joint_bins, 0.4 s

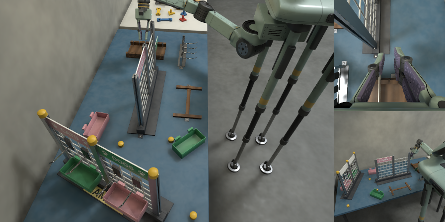R joints 51 94 -68 65 -67 103 -68, 808 -94 220, -1 48 -88, 100 2 0, 20. Torso joints 585. Base. Camera 531 1083 931, 8 -66 -75, -99 -12 0

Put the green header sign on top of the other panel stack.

151 112 120 129 117 128 100 42 128 128 128 128
